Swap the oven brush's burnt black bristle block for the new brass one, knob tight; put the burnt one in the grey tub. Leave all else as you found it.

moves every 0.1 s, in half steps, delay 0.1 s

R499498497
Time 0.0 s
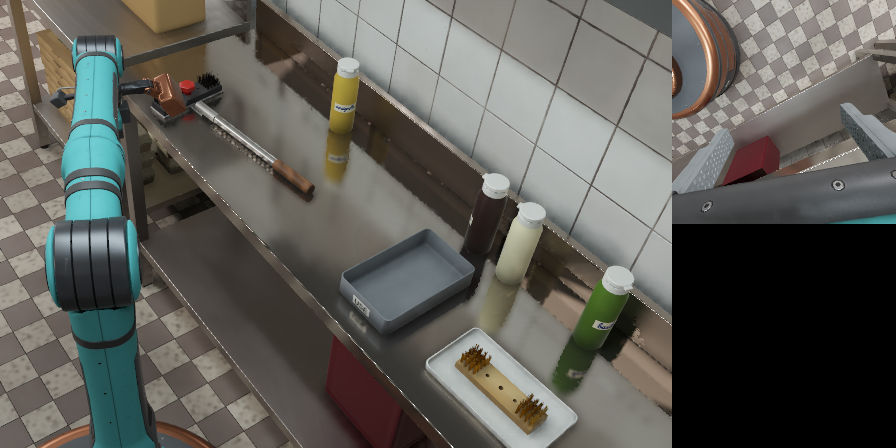C544 R404766561500600500463500593110

E491500
E468501
E435502
E400503
E371504
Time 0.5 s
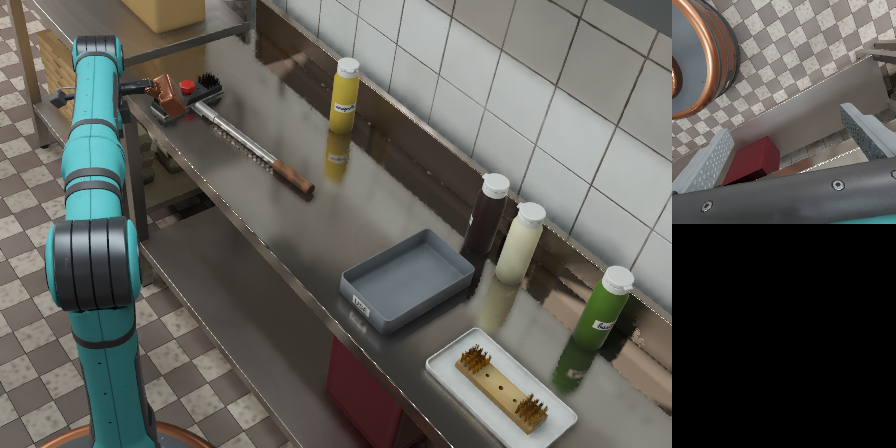C544 R404766561500600500463500593110

E355504
E353504
E366504
E393503
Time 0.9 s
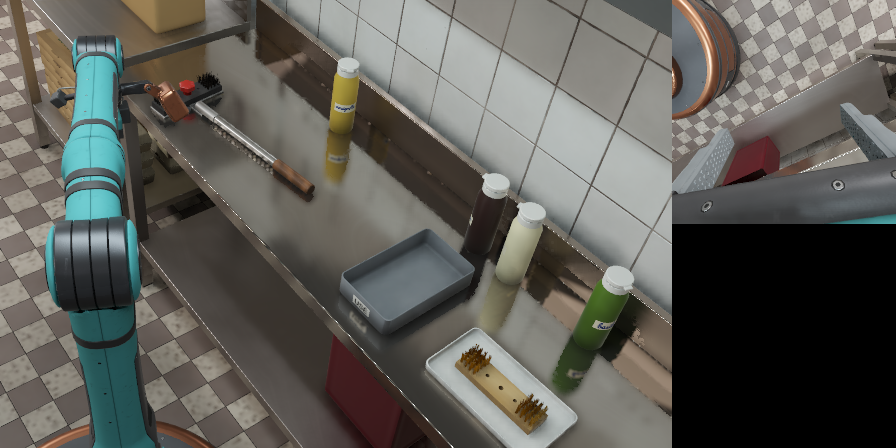C544 R404766561500600500463500593110

E430502
hold
hold
hold
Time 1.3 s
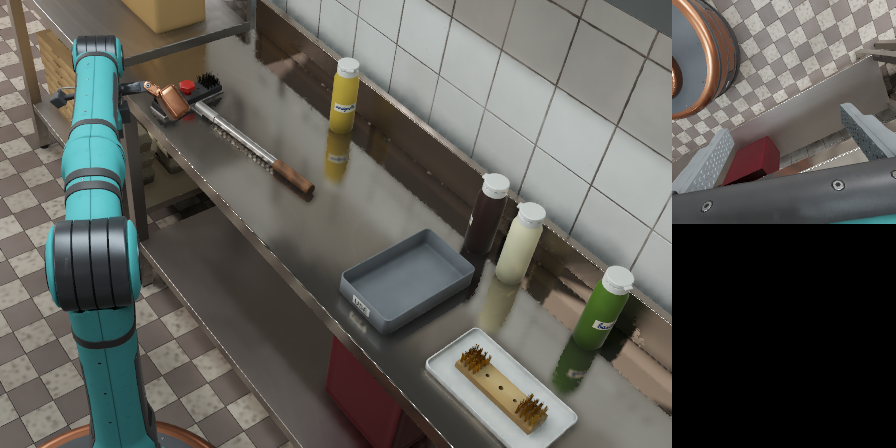C544 R404766561500600500463500593110

hold
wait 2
E501500
E514509
E541526
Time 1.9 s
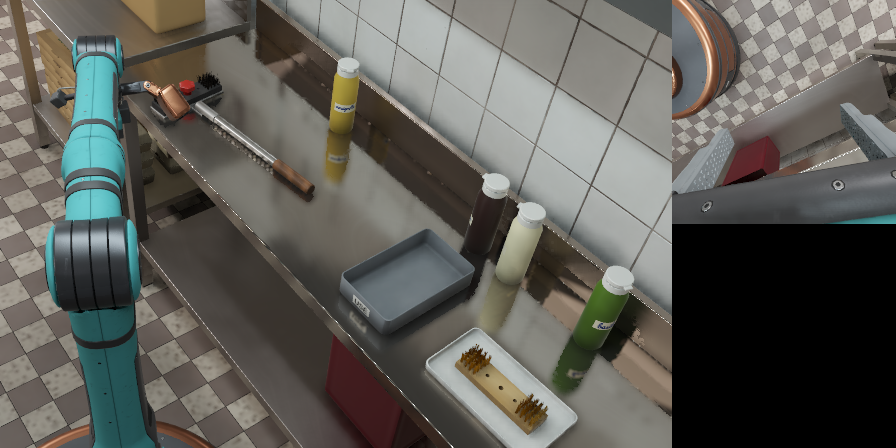C544 R404766561500600500463500593110

E576549
E607569
E625580
E624580
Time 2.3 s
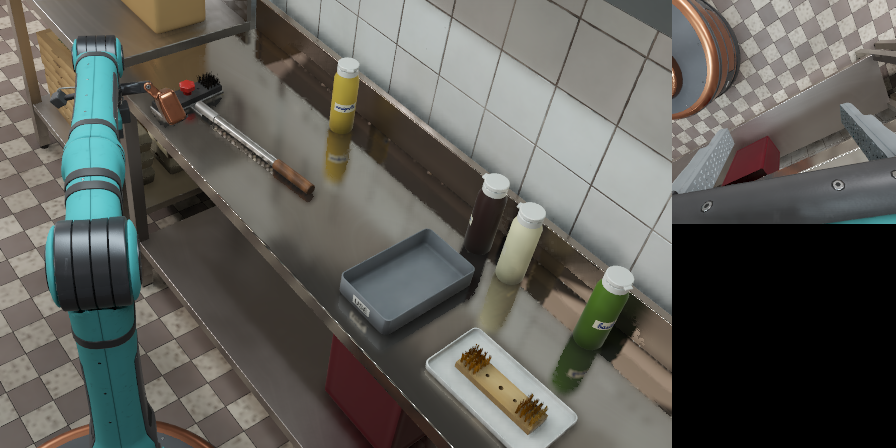C544 R404766561500600500463500593110

E604567
E569544
hold
hold
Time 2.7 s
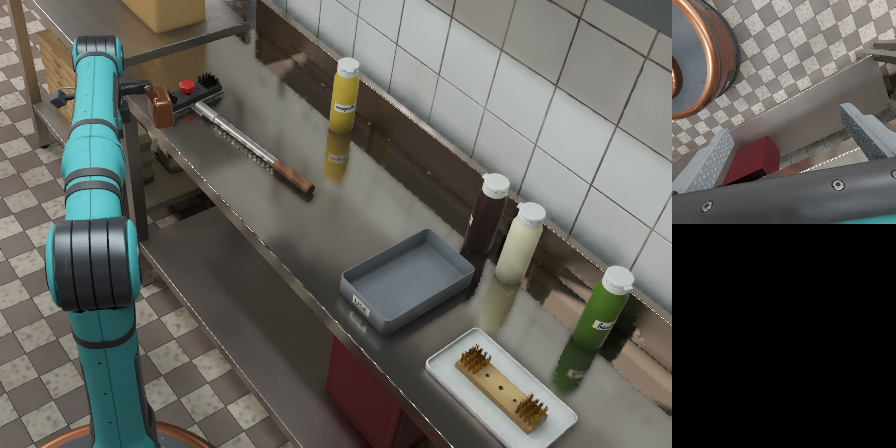C544 R404766561500600500463500593110

hold
hold
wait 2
R506498524500510500460
R513500555500522500460
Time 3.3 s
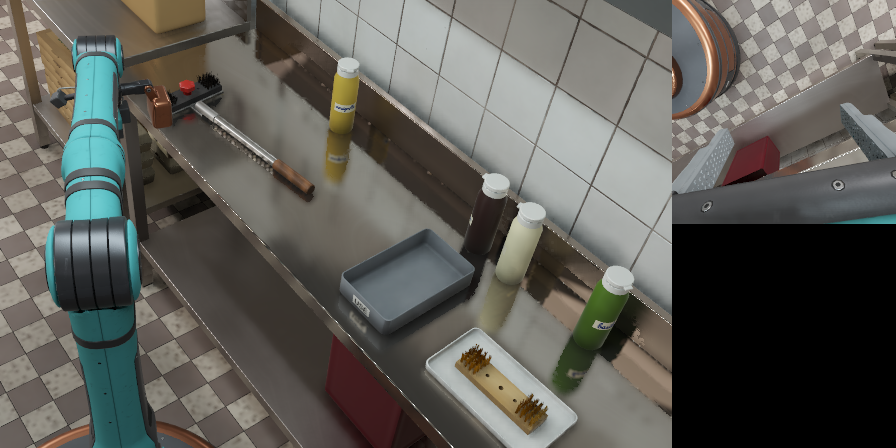C544 R404766561500600500463500593110

R522502598500538500460
R528504628500550500477
R534504647500558500500
R535506654500560498500
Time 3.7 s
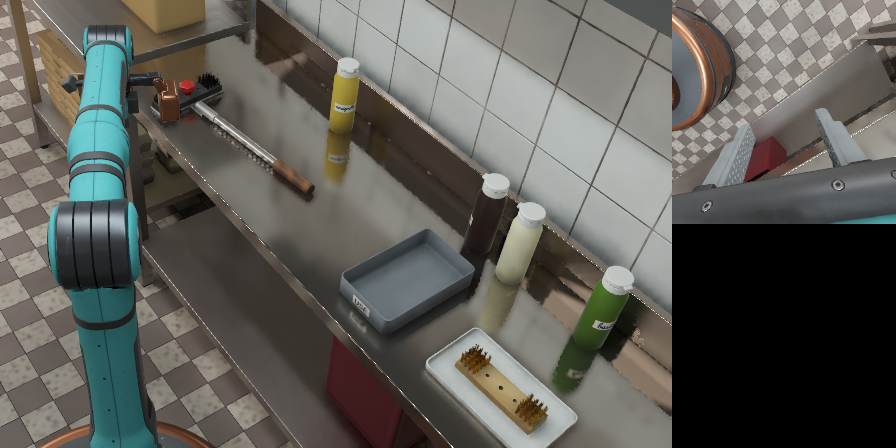C544 R407767574500600500480500598064

R537506655502562498500
R537506657502562498500
R537504656502562500500
R536504656502562500500
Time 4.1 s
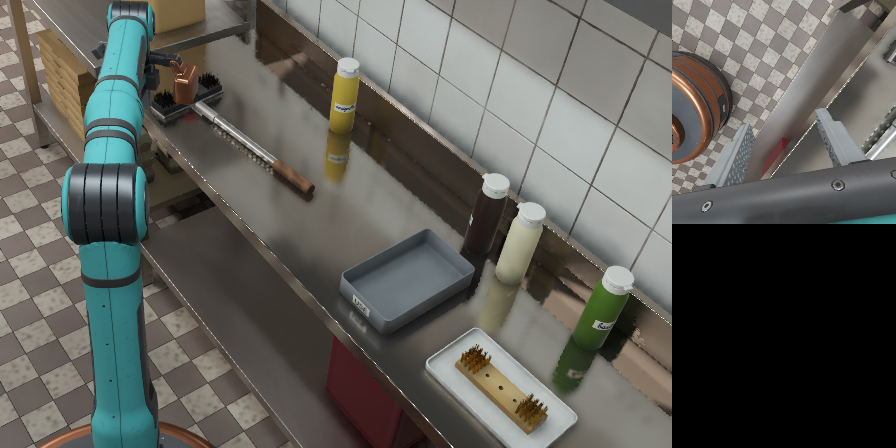C544 R414768600500600500516500599064

R536504656502560499500
R537506657502560499500
R535506658500560500500
R536506657500562500500
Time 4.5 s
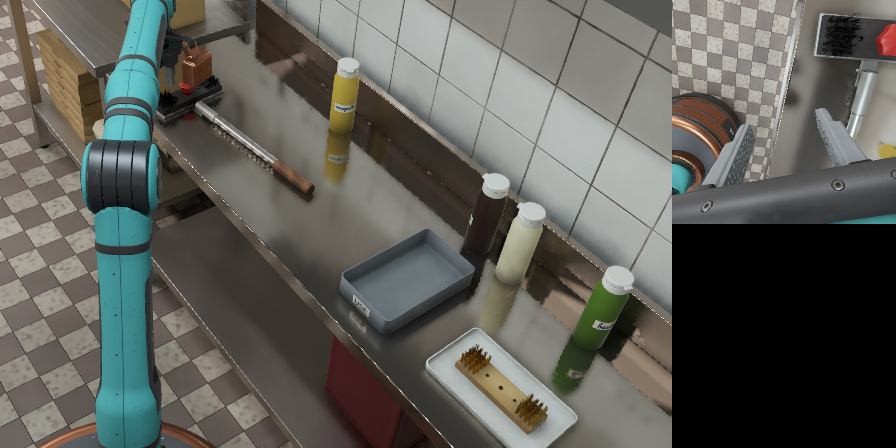C544 R420769627500600500549500587064

R535504651502560499500
R533504642503556500500
R527502617503546500500
R520502591502536501500
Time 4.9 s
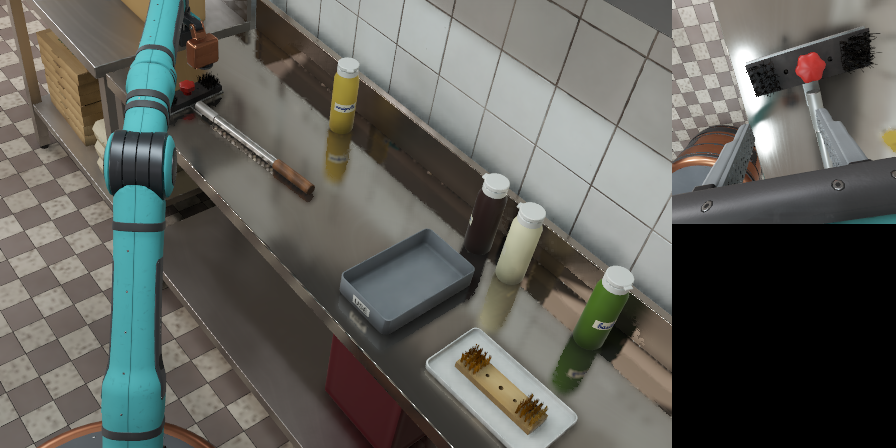C544 R426770653500600499576500565064

R511500553500522500500
hold
hold
hold
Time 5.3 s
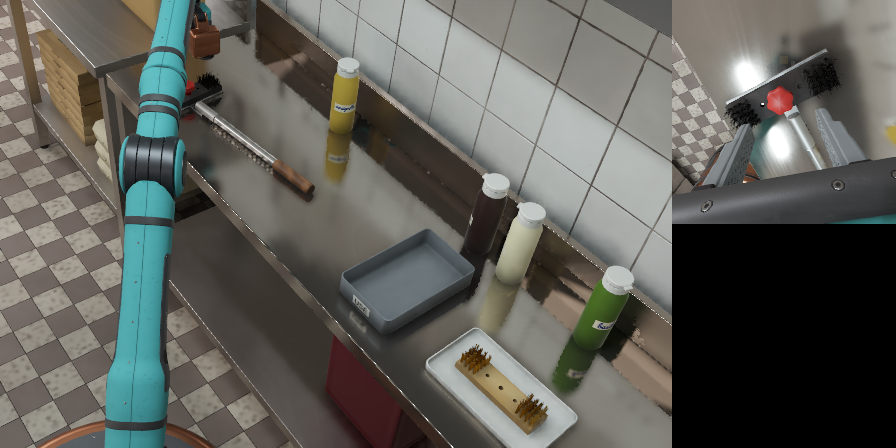C544 R429771665500600499586500551064

hold
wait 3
R496494495
R497492494
hold
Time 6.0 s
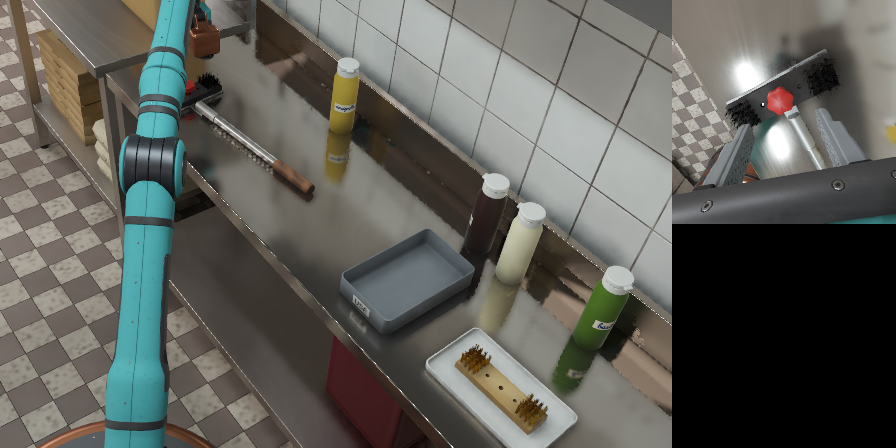C544 R429771665500600499586500551064

hold
hold
R499502497502500501488
R498520496
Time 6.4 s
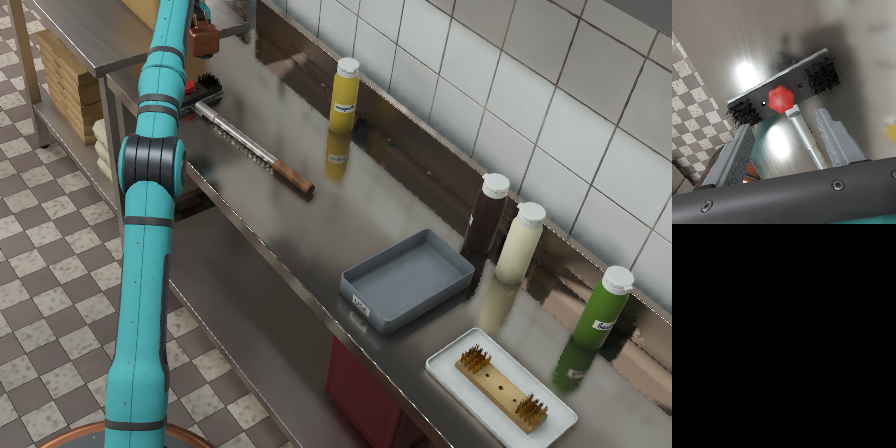C544 R429770665500600500586500551064

R497542494
R493574491
R492594490
R493596491
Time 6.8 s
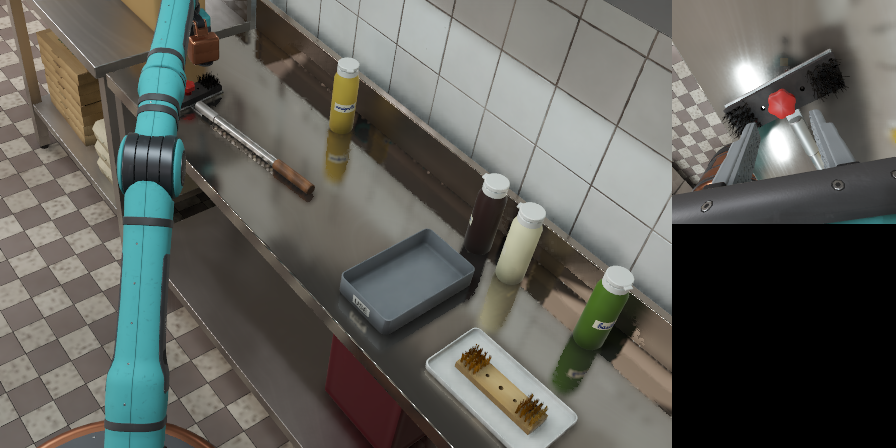C544 R428779664499600500586500551052

R495586492
R499560495
R499538495
R499518497
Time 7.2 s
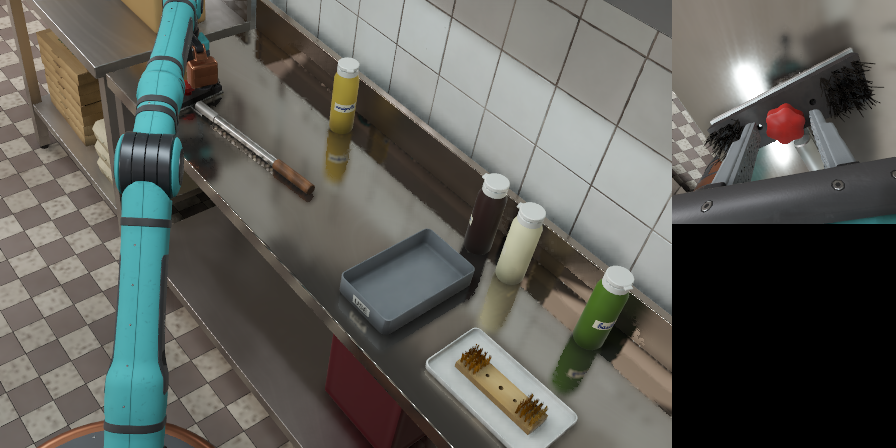C544 R427792663499600500586500551052

hold
hold
R499496497501500498460
R499496497501500498460
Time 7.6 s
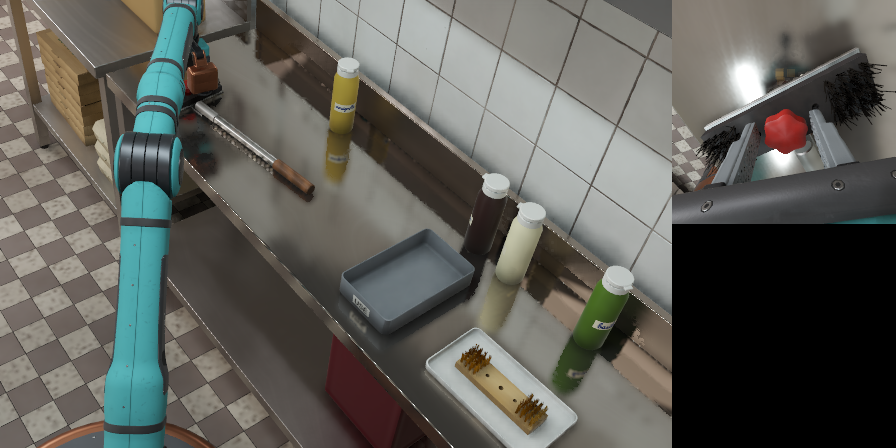C544 R427795663499600500586500551052

R499496497500500500460
R499496497500500500490
R499496497500500500490
R499496497500500500490
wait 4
R499496497500456500500
R499496497500410500500
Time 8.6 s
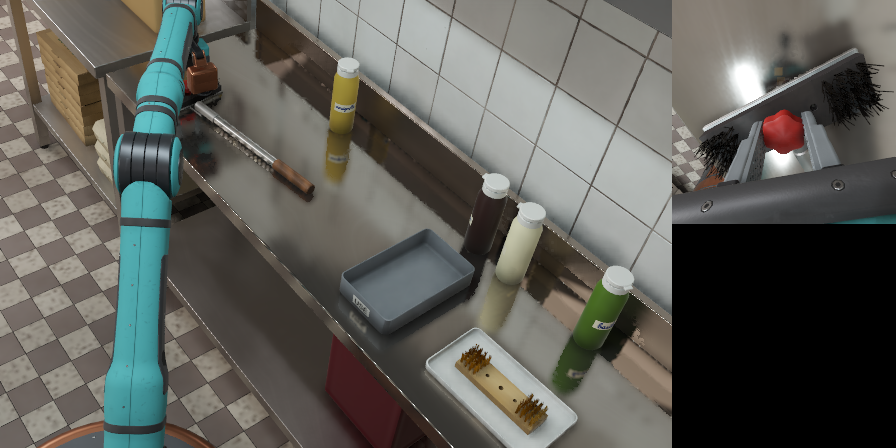C544 R427795663500600500586500551037

R499496497500372500500
R499496499499362499500
R499496498499360498500
R499496498499360498500
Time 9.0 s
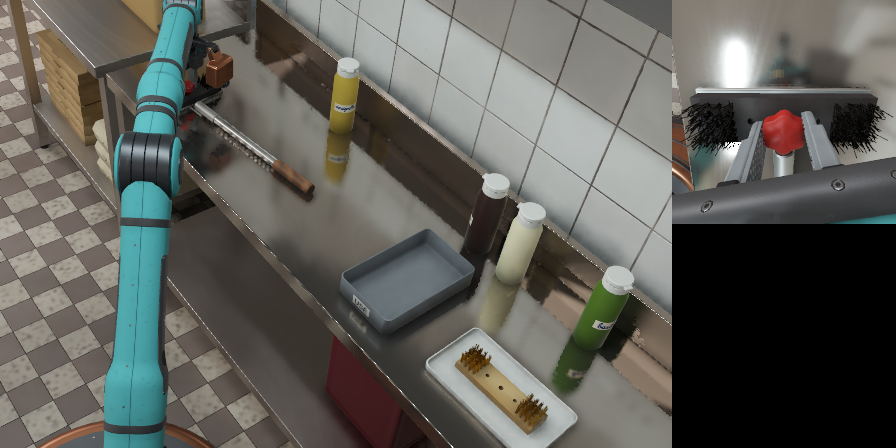C544 R427795663500600500543500590037

R499496496500360500500
R498496496500360500500
R498496498500360500500
R499496497500360500500
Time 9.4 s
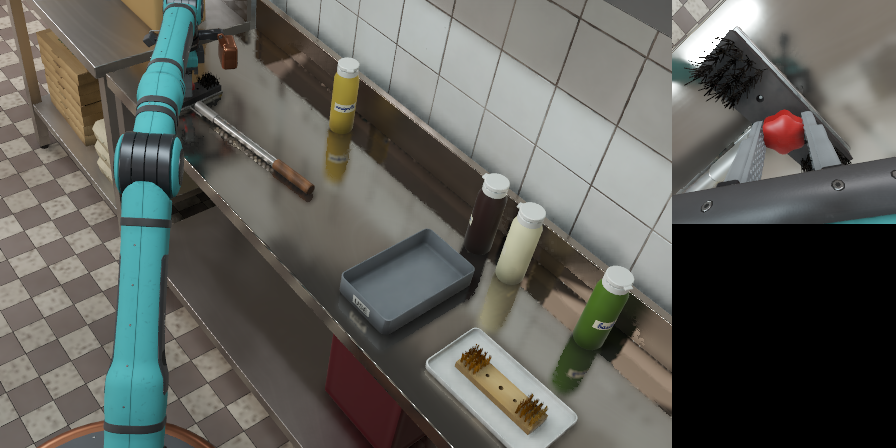C544 R427795663500600500463500593037

R499496497500360500500
R500496497500360500500
R498496497500360500500
R499496496500362500500
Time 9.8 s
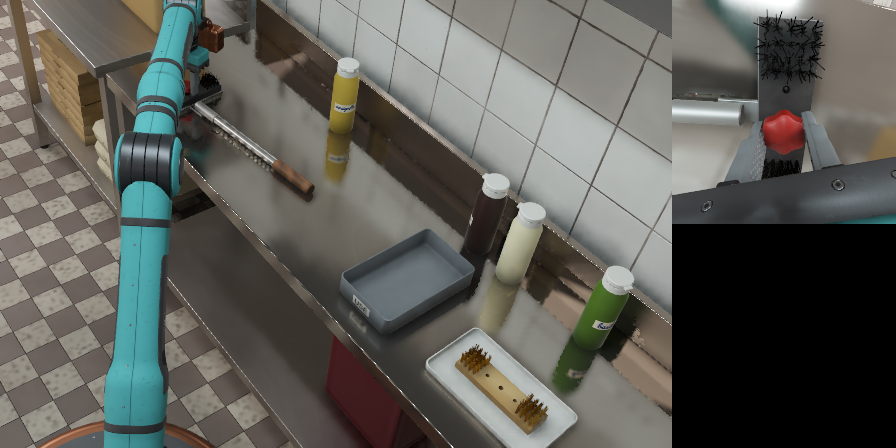C544 R427795663499600500407500537037

R499496496500360500500
R498496498500360500500
R499496498500360500500
R499496497500360500500
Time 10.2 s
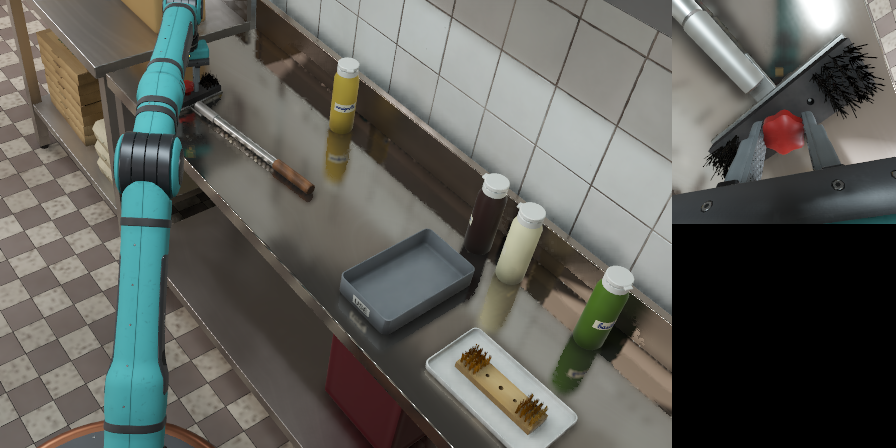C544 R427795663500600500409500458037

R500496497500360500500
R500496497500360500500
R499496498500360500500
R499496498500360500500
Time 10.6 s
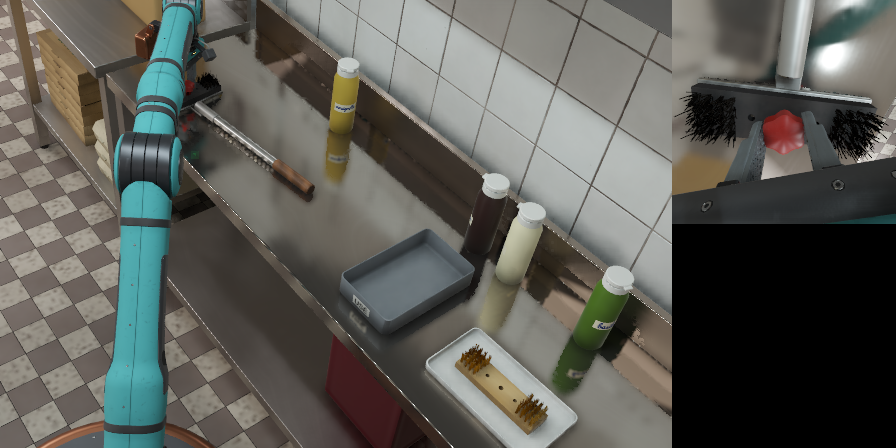C544 R427795663500600500469500405037

R500496498500360500500
R498496498500360500500
R499496498500362500500
R499496497500362500500
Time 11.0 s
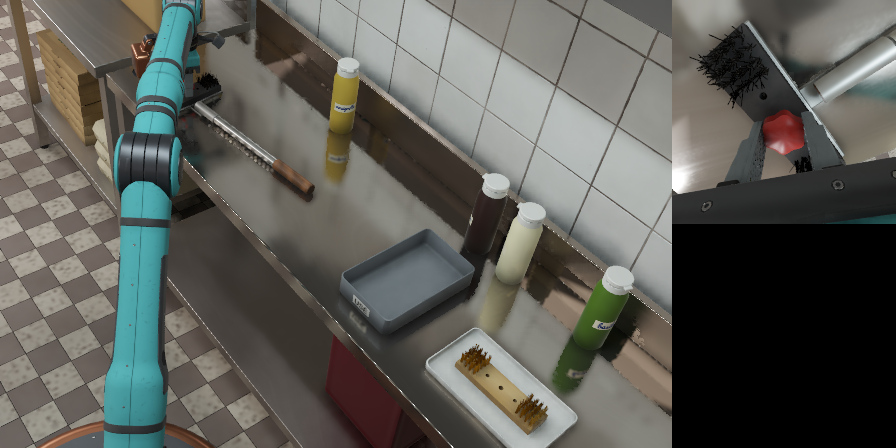C544 R427795663500600500548500412037

R498496499500388500500
R499496498500432500511
R499496498500500500500
R499496498500566500500
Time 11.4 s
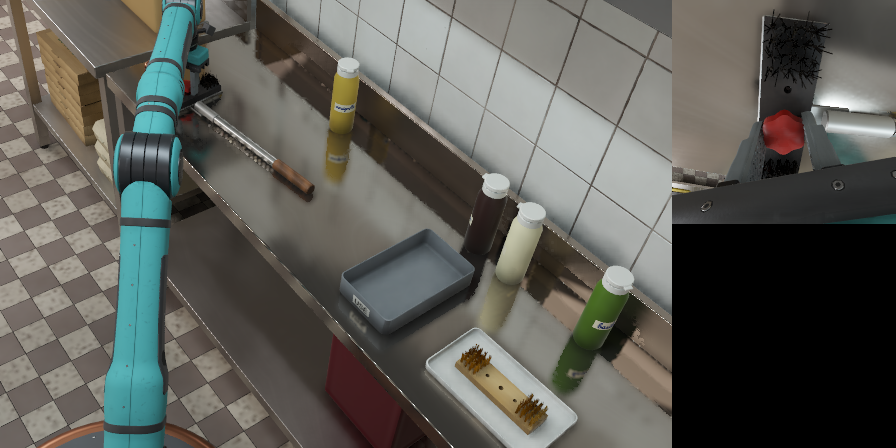C544 R427795663500600500592500462045

R498496496500614500500
R498496496500636500500
R499496496500640500500
R500496497500640500500
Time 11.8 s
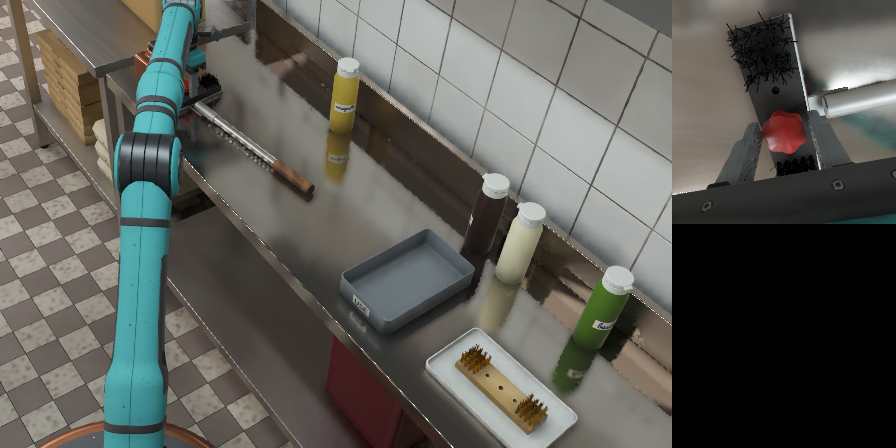C544 R427794663500600500563500422048

R501498498502640501500
R499498498502640501500
R498496498502640500500
R497496496500640500500
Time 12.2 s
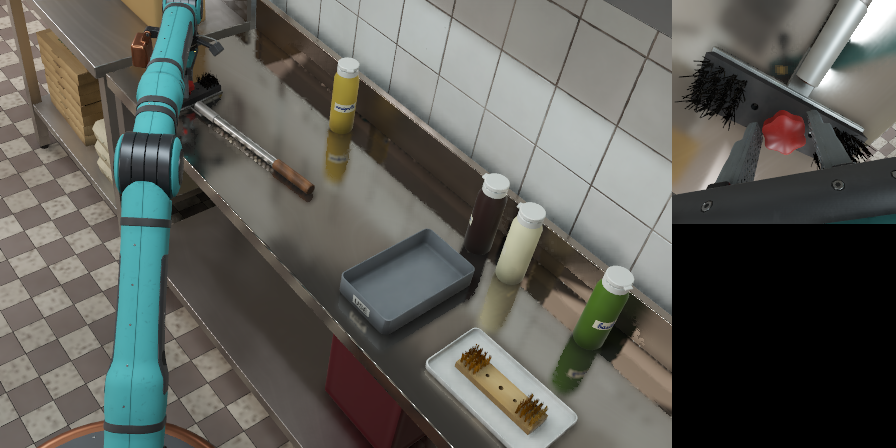C544 R427795663500600500486499401048

R499496498500640500500
R501498497500640500500
R500496497501638499500
R500496497501638498500
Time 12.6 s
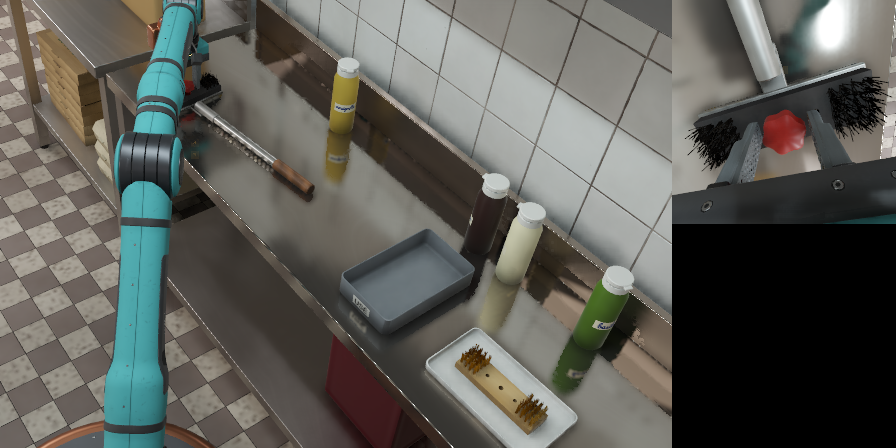C544 R427795663500600499418499442048

R497496497501638498500
R498496498500640500500
R498496498502640500500
R500496498502640500500
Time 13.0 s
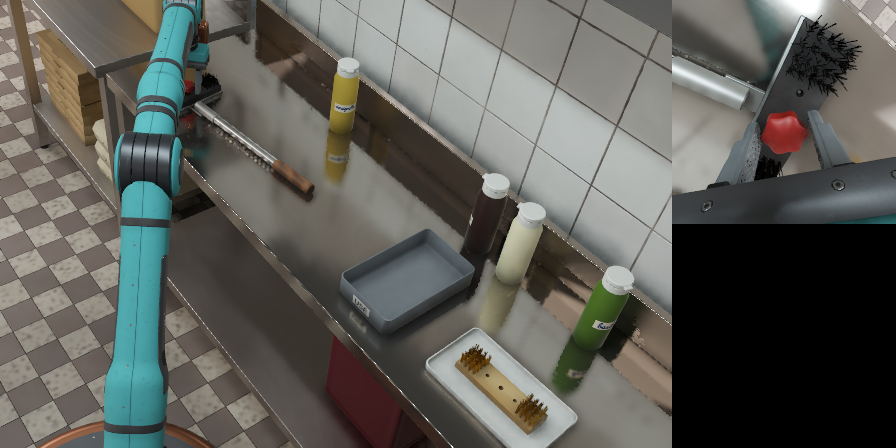C544 R427795663500600499402500519048

R499496498502640499500
R499498498500640500500
R499498499500640500500
R499498497498640499500
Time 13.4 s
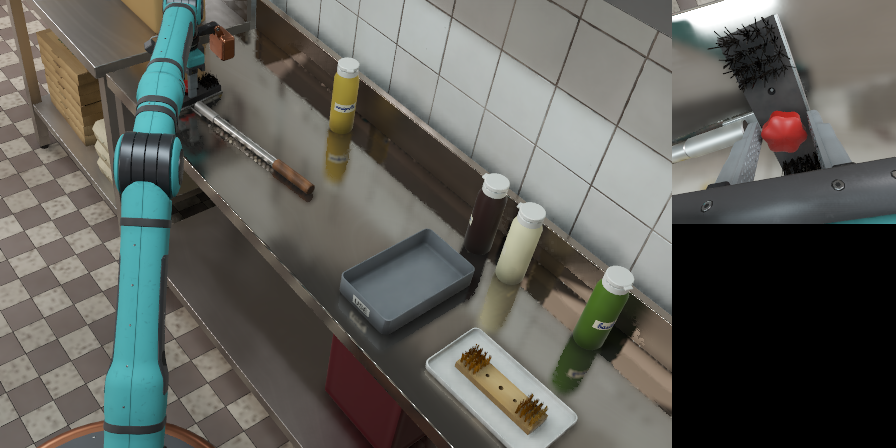C544 R428794663499600501447499585048

R499496497498640499500
R498496498500640500500
R498496498500640500500
R499496498500638500500
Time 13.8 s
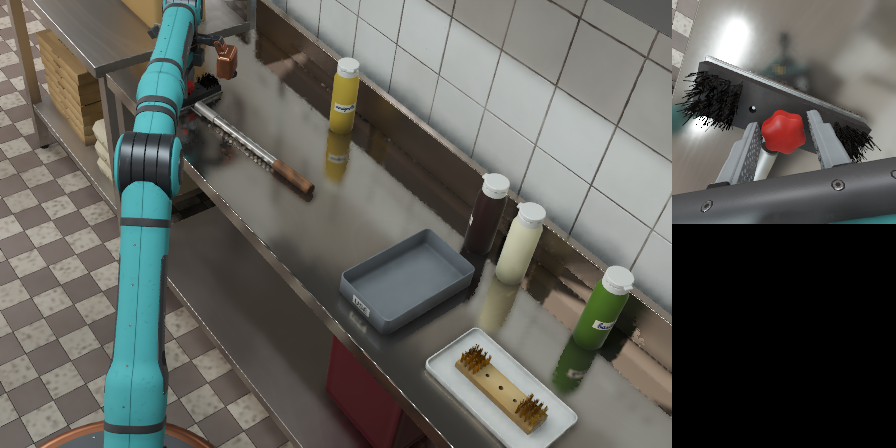C544 R427795663500600500525500597048

R499496498500626500500
R499498498500586500500
R500496497500542500460
R499496497500512500460
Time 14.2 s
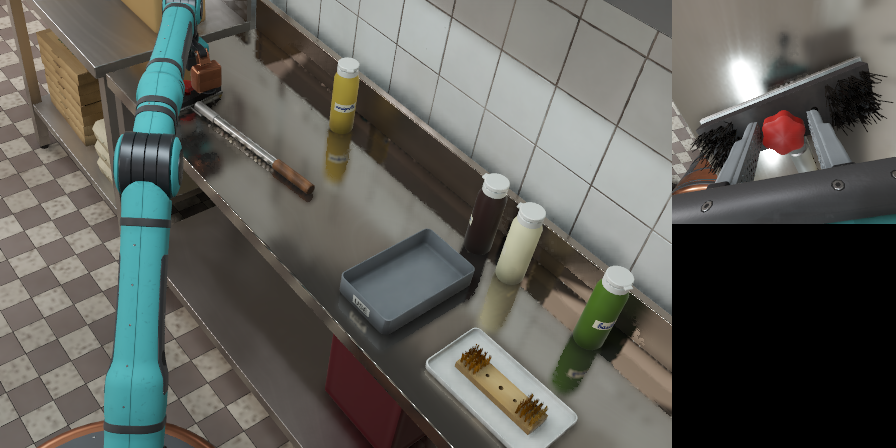C544 R427795663500600500584500555048

R499496497500500500490
R499496497500500500490
R499496497500498500490
hold
hold
R499496497500500500500
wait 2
R499496497500456500500
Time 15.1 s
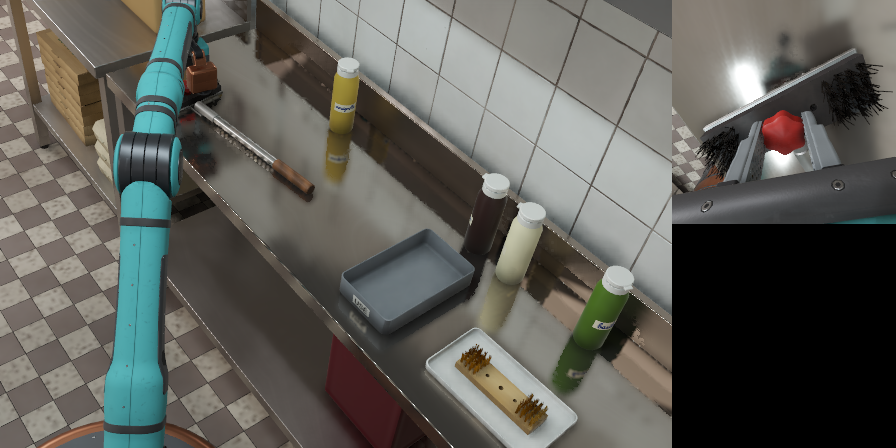C544 R427795663500600500586500551037

R499496497500410500500
R499496497500372500500
R500496497500362500500
R500496497500360500500
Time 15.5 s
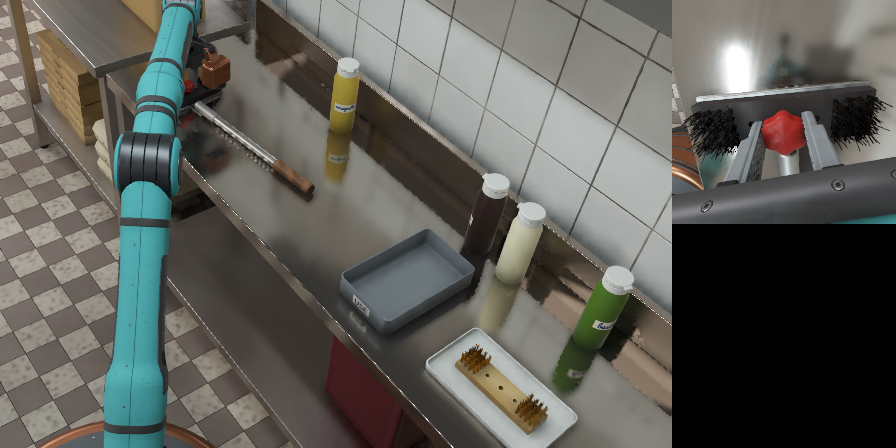C544 R427795663500600500552500586037

R499496498500360500500
R500496498500360500500
R500496498500360500500
R498496498500360500500
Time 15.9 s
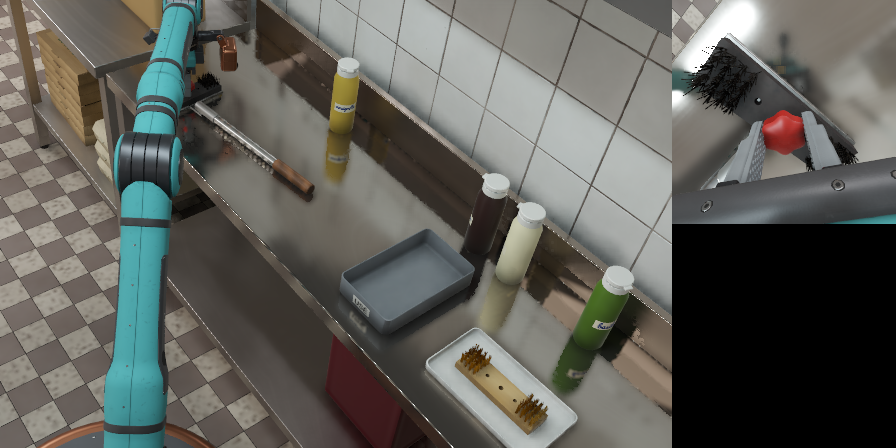C544 R427794663500600500473500596037

R499496497500360500500
R499496497500360500500
R499496496500360500500
R498496497500360500500
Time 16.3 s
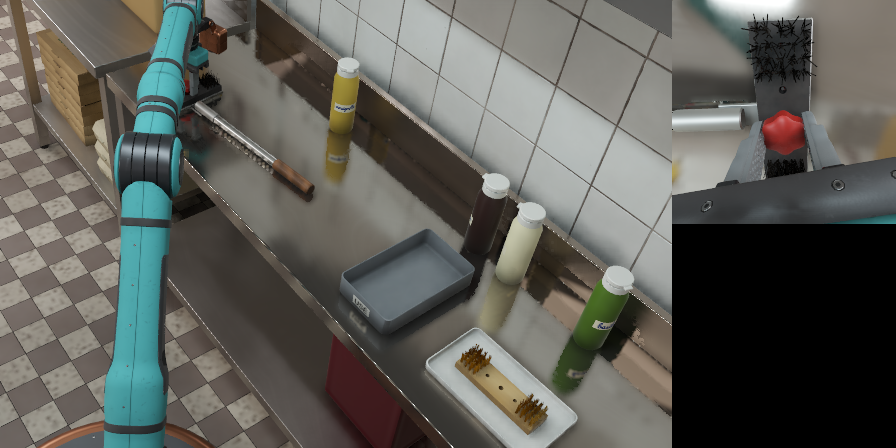C544 R428794663499600500411499546037

R499496496500360500500
R498496498500360500500
R498496498500360498500
R499496498500360498500
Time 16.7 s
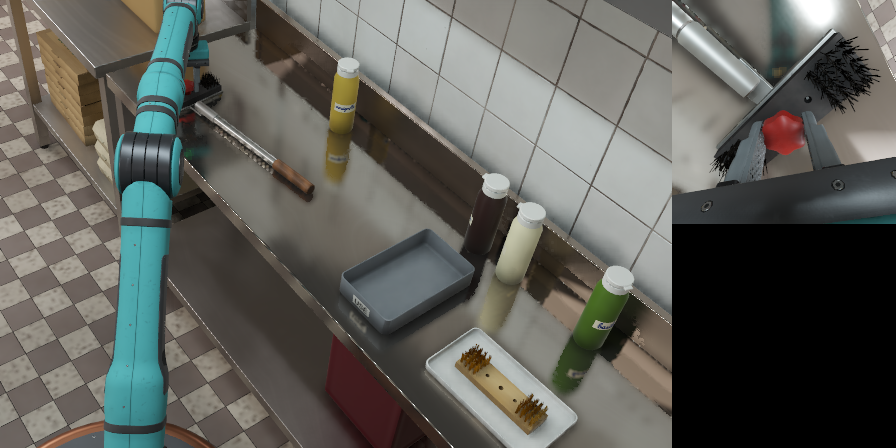C544 R428794663499600500406499467037

R499496497500360500500
R500496497500360500500
R500496497500360500500
R499496498500360500500
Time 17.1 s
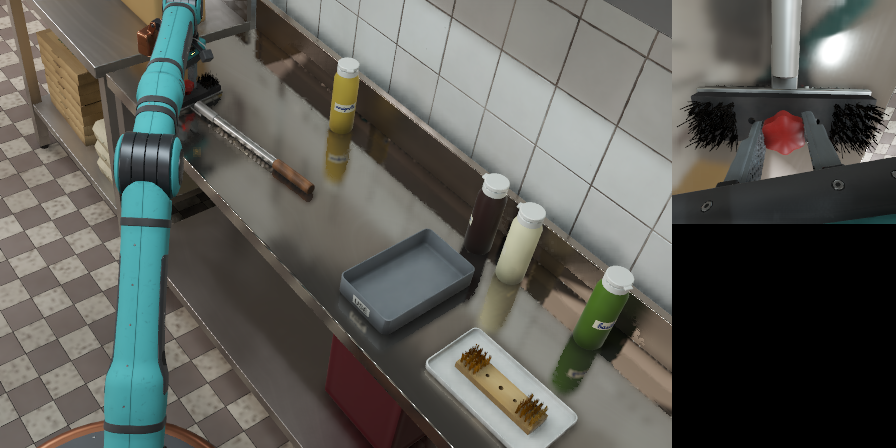C544 R427794663500600499459499409037

R499496498500360500500
R500496498500362500500
R498496498500362500500
R499496498500360500500
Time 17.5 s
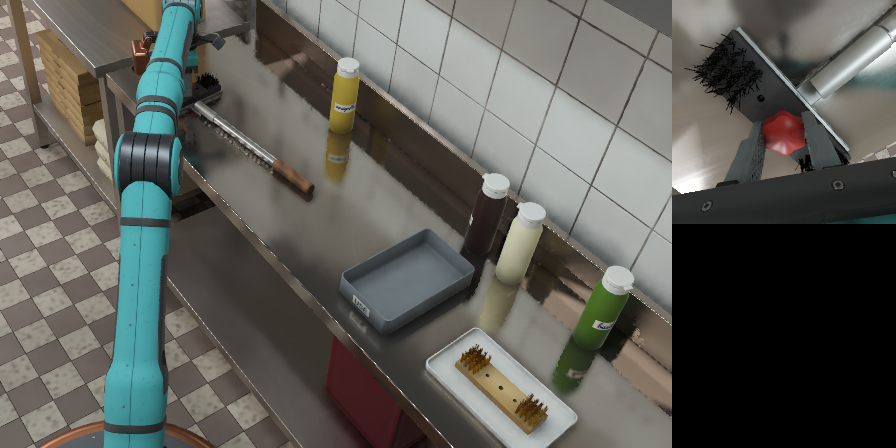C544 R427794663500600500538500408037

R499496497500360500500
R500496497500388500500
R499496496500434500510
R500496496500502500500
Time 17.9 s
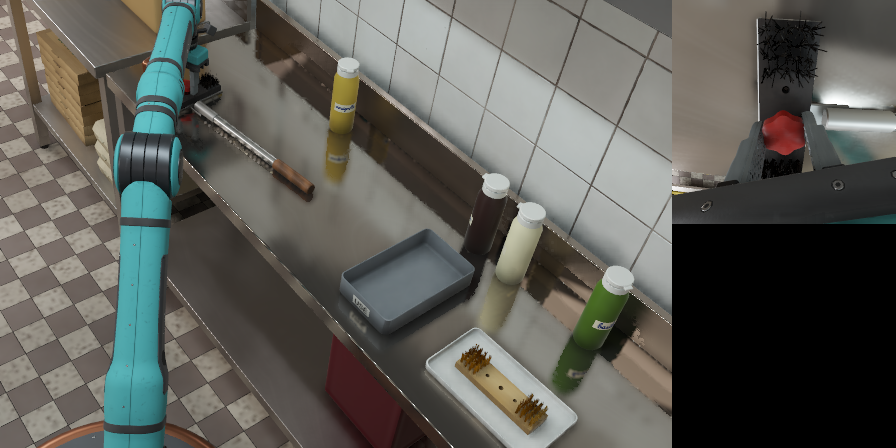C544 R427794664500600500591500458037

R498496496500566500500
R499496498500612500500
R499498498500634500500
R500498497500640500500
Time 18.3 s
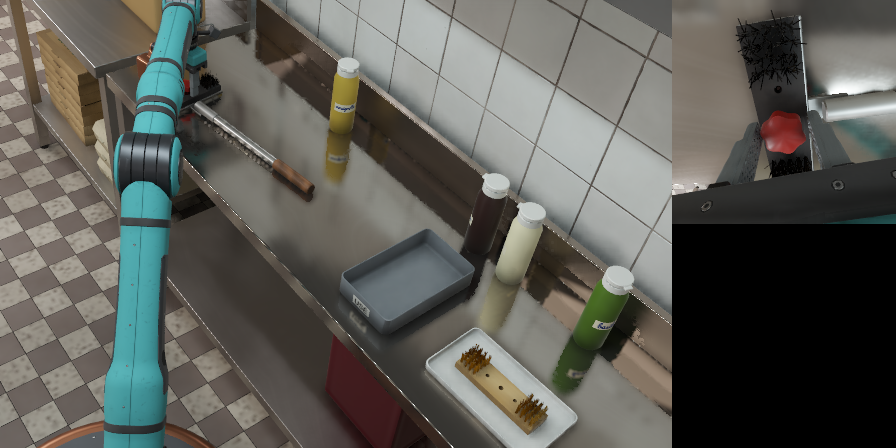C544 R427794663500600500571499429047

R500496497502640501500
R499496497502640501500
R499496498502640501500
R498496498500640500500
